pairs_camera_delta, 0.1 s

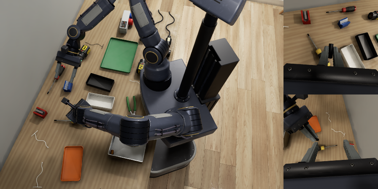R -376 -80 1156, -31 93 18, -95 -31 -6, 64. L -342 67 1210, -45 -10 89, 64 -73 24, 11. Base. Camera 1290, 4 -48 -88

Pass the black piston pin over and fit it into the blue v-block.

R: position x=-26 y=-47 z=-4 rotation rx=+0.0 ry=+0.0 rz=+0.1 | L: position x=-9 y=-20 z=+17 rotation rx=-4.7 ry=-2.5 rz=+7.5 grip=-11 | base forward=+0 left=+0 turn_left=+0.0
